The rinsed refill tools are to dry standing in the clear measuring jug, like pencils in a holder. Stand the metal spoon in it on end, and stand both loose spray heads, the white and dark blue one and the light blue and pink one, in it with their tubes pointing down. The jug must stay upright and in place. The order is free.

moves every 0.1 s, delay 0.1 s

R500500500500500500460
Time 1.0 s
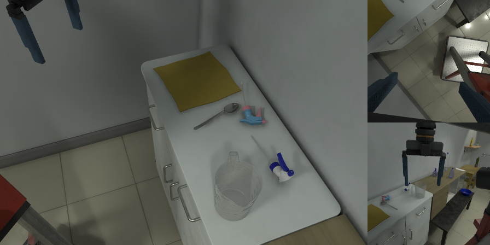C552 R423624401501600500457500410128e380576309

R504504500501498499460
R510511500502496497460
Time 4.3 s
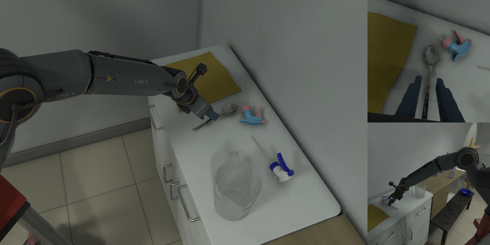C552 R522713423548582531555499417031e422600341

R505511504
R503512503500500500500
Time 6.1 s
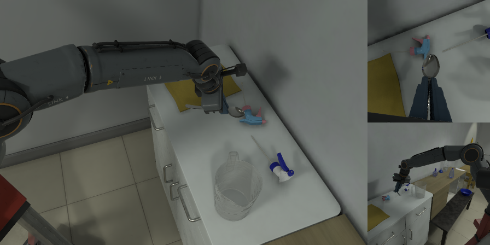C552 R528686404528592528484533407006e424594327

R500473468512525523500
R501472467512524523500
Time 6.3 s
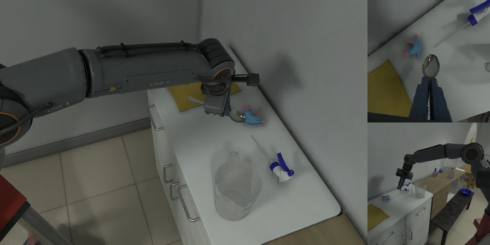C552 R527682399521593531468536413006e424593325

R502472466512523524500
R501470465513522525500
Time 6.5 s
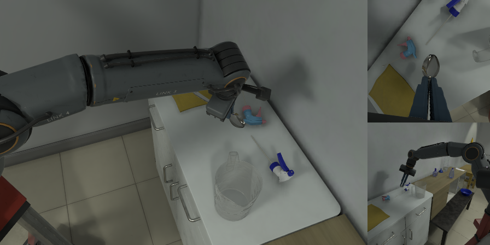C552 R527675390509592538442536427006e427593318

R502469463514521525500
R503466459514520525500
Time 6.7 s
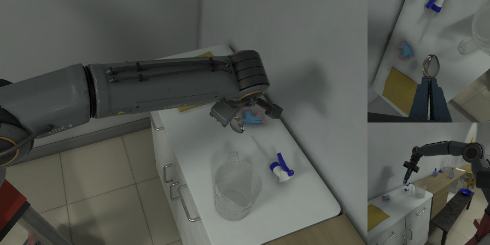C552 R527668383500589546425531441006e430594313

R504465456515519526500
R504468452516517526500
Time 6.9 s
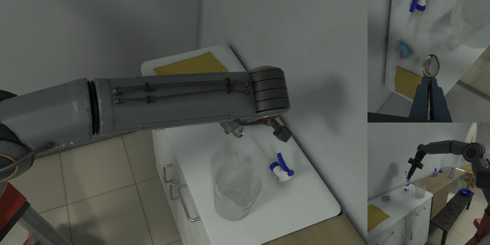C552 R528663377494584553416524452006e431594311

R504475452516515524500
R503490464511510517500
